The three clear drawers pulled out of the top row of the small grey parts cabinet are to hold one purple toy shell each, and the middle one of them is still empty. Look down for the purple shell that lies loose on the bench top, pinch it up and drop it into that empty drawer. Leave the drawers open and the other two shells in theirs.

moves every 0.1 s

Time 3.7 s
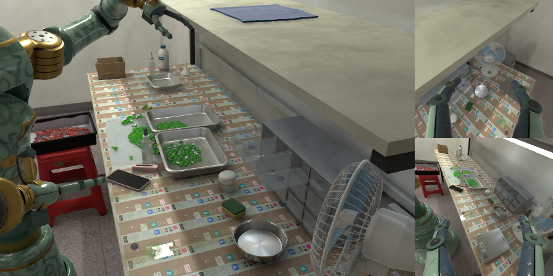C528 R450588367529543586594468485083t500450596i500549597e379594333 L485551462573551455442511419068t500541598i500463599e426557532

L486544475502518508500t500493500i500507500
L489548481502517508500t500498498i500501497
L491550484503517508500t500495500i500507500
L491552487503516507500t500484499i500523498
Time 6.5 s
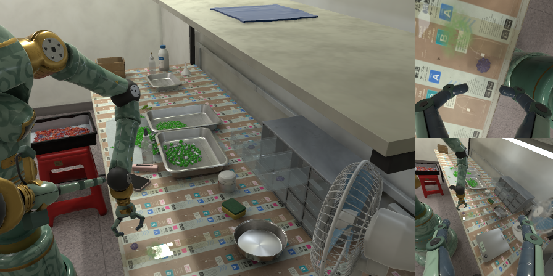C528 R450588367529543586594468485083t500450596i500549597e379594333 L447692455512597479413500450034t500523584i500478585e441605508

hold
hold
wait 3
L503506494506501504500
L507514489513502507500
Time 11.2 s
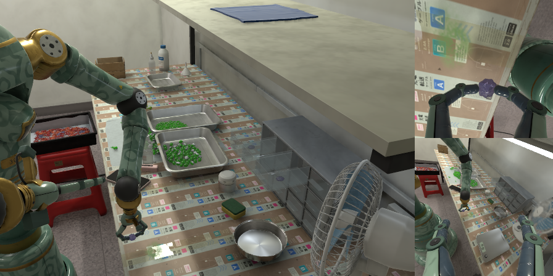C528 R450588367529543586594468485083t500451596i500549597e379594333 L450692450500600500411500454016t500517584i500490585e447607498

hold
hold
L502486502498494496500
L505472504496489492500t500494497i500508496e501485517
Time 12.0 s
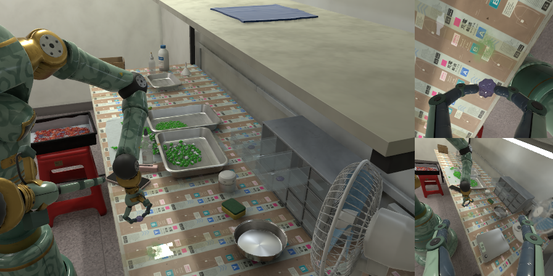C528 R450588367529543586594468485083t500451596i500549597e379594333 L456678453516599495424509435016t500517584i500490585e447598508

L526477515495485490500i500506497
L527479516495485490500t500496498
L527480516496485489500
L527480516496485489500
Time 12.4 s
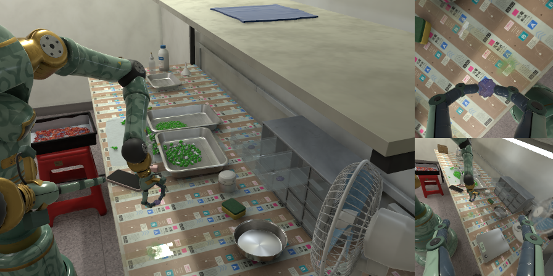C528 R450588367529543586594468485083t500450596i500549597e379594333 L469667460534594494445514418016t500516584i500489585e445591515

L527480516495485489500
L527480516495485489500
L527480516496484490500
L528480516496484490500
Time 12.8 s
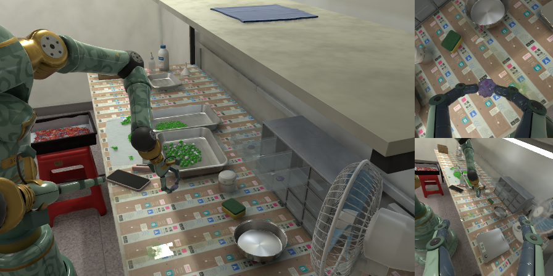C528 R450588367529543586594468485083t500450596i500549597e379594333 L482659467549587497468515407016t500516584i500489585e444586518

L528480515496485489500
L528480515495485489500e495499504
L527480515495485489500e490507505
L527480516496485489500e488514503
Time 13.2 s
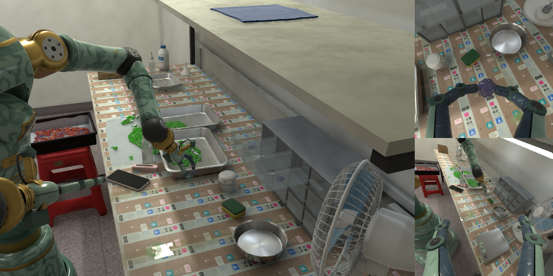C528 R450588367529543586594468485083t500450596i500549597e379594333 L494650473562578504492511401016t500516584i500489585e442585521

L528480516496485490500e489516501
L528480516496485490500e492517498
L529482516496485489500e494519495
L530484517496486489500e497520491
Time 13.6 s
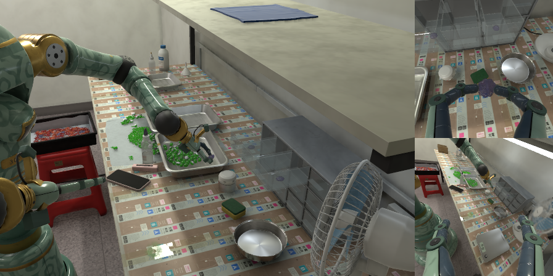C528 R450588367529543586594468485083t500450596i500549597e379594333 L507642480571569514515505401016t500516584i500489585e438592520

L536486520497490492500e500520488
L541490523498494496500e504522483
L544496525e509523477
L545503525
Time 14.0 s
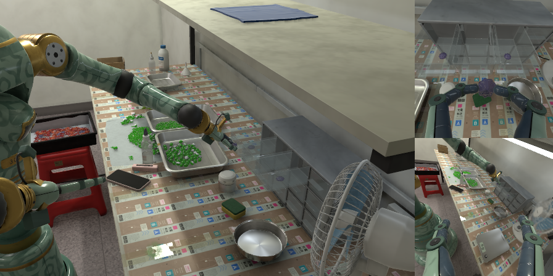C528 R450588367529543586594468485083t500450596i500549597e379594333 L525638490574564520526500403016t500516584i500489585e439601514

L541508522t500497499
L535510519i500506496
L527510516
L520507512i500505497
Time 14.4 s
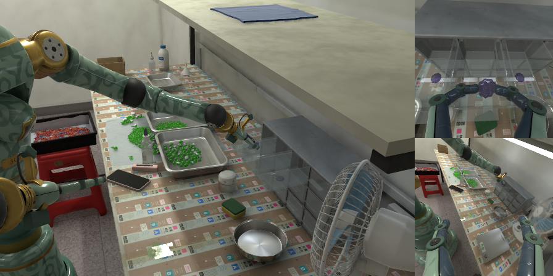C528 R450588367529543586594468485083t500450596i500549597e379594333 L541643498574564519525500403016t500517585i500490585e448603503

L510503507
hold
hold
L498499500
Lt500498499i500503498
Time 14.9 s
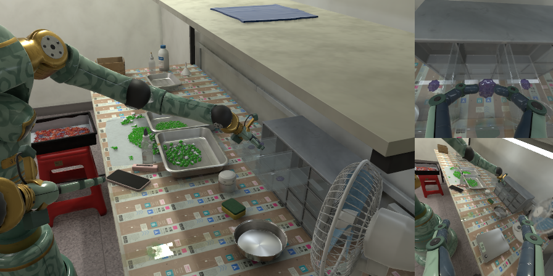C528 R450588367529543586594468485083t500450596i500549597e379594333 L544644500574564519525500403016t500517585i500490585e450602500

Lt500499500i500501500
Lt500501500i500499500
Lt500503500i500497500
Lt500506500i500495500
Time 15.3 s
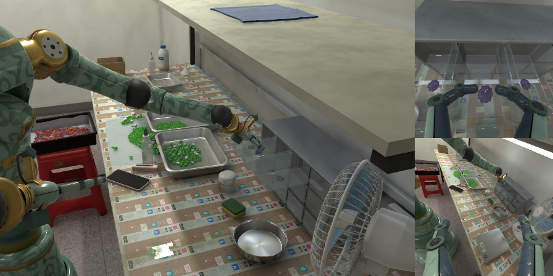C528 R450588367529543586594468485083t500450596i500549597e379594333 L544644500574564519525500403018t500518585i500489585e450602500

Lt500504500i500491500
Lt500501500i500493500
hold
hold
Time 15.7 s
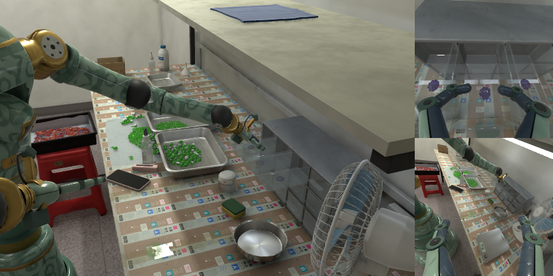C528 R450588367529543586594468485083t500450596i500549597e379594333 L544644500574564519525500403029t500521585i500481585e450602500

hold
L497497500t500504500i500495500
L491487498t500511502i500488503
L482477496
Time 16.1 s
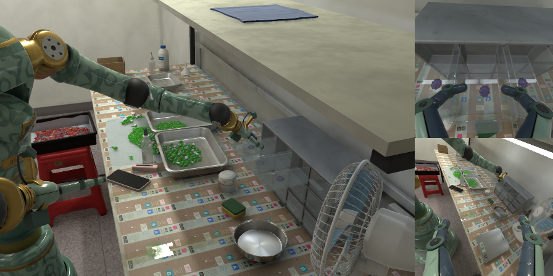C528 R450588367529543586594468485083t500450596i500549597e379594333 L541641499574564520525500403043t500527586i500474587e449602502

L469473493
L460475489e477486534
L460480488t500501500e479487528
L466486490e482495518
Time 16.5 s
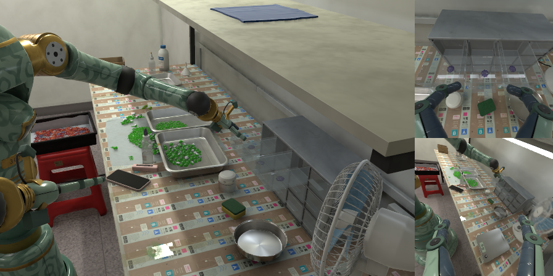C528 R450588367529543586594468485083t500450596i500549597e379594333 L526631495574564520525500403052t500532587i500469588e440597516

L480492494e488501508
L492496498e496502501
hold
hold
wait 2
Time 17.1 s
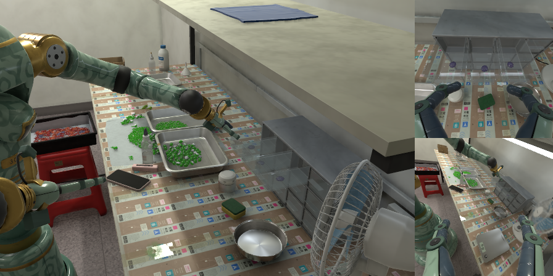C528 R450588367529543586594468485083t500450596i500549597e379594333 L523630494574564520525500403052t500532587i500469588e437597518

hold
L498499501
hold
hold
hold
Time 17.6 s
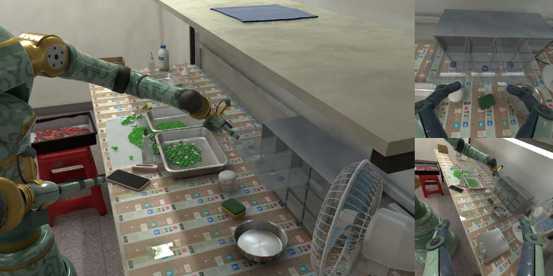C528 R450588367529543586594468485083t500450596i500549597e379594333 L523630495574564520525500403052t500532587i500469588e436597518

hold
hold
hold
hold
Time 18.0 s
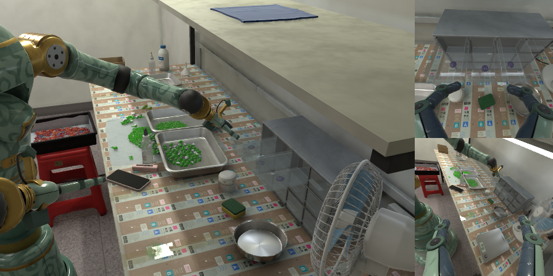C528 R450588367529543586594468485083t500450596i500549597e379594333 L523630495574564520525500403052t500532587i500469588e436597518

hold
hold
hold
hold
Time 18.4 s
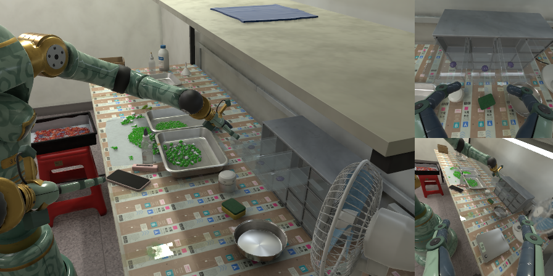C528 R450588367529543586594468485083t500450596i500549597e379594333 L523630495574564520525500403052t500532587i500469588e436597518

done
